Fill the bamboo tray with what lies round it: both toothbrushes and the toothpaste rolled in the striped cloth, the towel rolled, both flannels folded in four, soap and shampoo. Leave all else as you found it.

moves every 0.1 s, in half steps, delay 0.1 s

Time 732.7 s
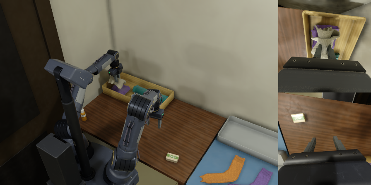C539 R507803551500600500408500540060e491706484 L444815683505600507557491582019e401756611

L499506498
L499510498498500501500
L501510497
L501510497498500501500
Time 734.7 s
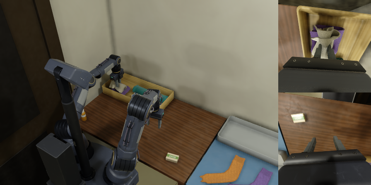C539 R507803551500600500408500540060e491706484 L444827683502600503556496583019e404763613

L501510494498500501500
L501510494
L501510494
L501510494
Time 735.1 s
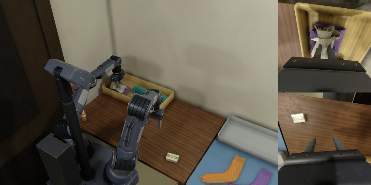C539 R507803551500600500408500540060e491706484 L445829683502600503556497583019e405764613

L499510496498500501500
L501512497
L499496498500500500500
hold
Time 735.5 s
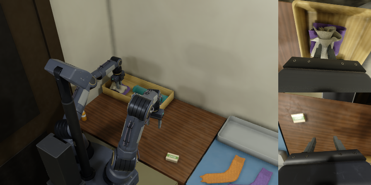C539 R507803551500600500408500540060e491706484 L445831682501600502556498582019e406766613

hold
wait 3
L498500497500500500510
L498500497498500501507
hold
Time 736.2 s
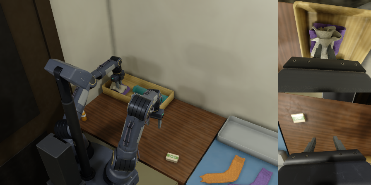C539 R507803551500600500408500540060e491706484 L445830683501600502557497582019e405765613

L499500496500500500500
hold
L498498497500500500497
L499500498
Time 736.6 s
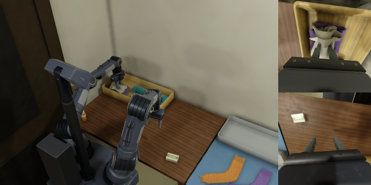C539 R507803551500600500408500540060e491706484 L445829682501600502556498582027e405765613

hold
L501500497500500500508
hold
hold
L498500497
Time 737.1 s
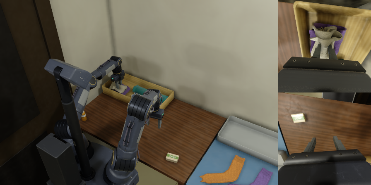C539 R507803551500600500408500540060e491706484 L445830682501600502556498583025e406765613

hold
L498500497500500500497
hold
hold
L499500498500500500509
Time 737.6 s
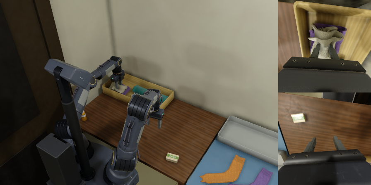C539 R507803551500600500408500540060e491706484 L445830682501600502556498583033e405765613

hold
hold
hold
L498500497500500500506
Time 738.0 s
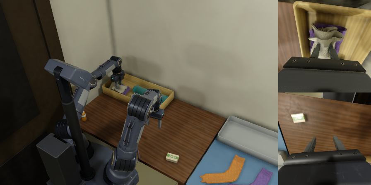C539 R507803551500600500408500540060e491706484 L445830683501600502556498583032e406765613

hold
L499500498500500500506
hold
hold
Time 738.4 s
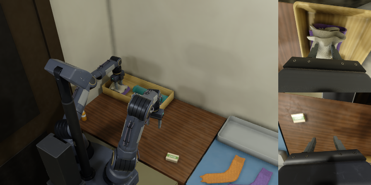C539 R507803551500600500408500540060e491706484 L445830683501600502556498583044e405765613

hold
L498498497500500500506
hold
L501500497
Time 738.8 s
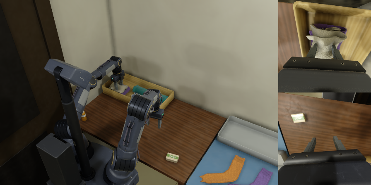C539 R507803551500600500408500540060e491706484 L445830682501600501557498582050e406766613

L501500497
L501500497501500502506
hold
hold
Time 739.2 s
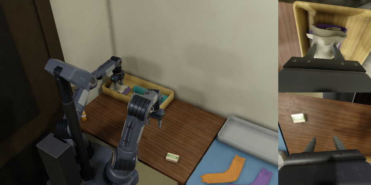C539 R507803551500600500408500540060e491706484 L445830683501600502556498582056e406766613

L498500497
L498500497500500500506
hold
hold
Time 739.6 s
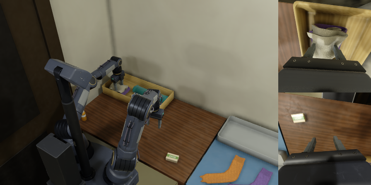C539 R507803551500600500408500540060e491706484 L445830682501600502556498583062e406765613

hold
L499500498502500499506
hold
hold
L501500497
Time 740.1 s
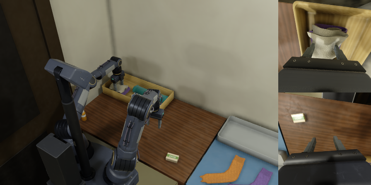C539 R507803551500600500408500540060e491706484 L445830683501600502557498582068e405765613

L501500497500500500506
hold
hold
hold
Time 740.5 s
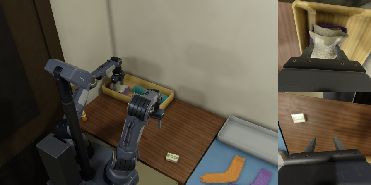C539 R507803551500600500408500540060e491706484 L445831683501600502557498582074e405765613

L498500497
hold
L499500498
hold
hold
